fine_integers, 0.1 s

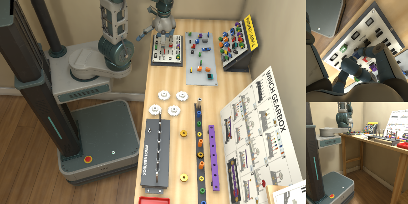R 451 43 851, 0 0 -100, 94 -34 0, 80, tips 0 -122 139, 16 0 155, 0 -23 105, -17 0 156. Base. Camera 113 -912 1725, 17 57 -81, 96 -29 -1
45095,4327,85107,25738,17977,36,7999,0,-12249,13855,1608,0,15522,0,-2350,10498,-1657,0,15610,0,0,0

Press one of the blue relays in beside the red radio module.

45095,4325,84553,25737,17979,33,8003,0,-12594,13531,208,0,14808,0,-2359,10501,-200,0,14859,0,2,1
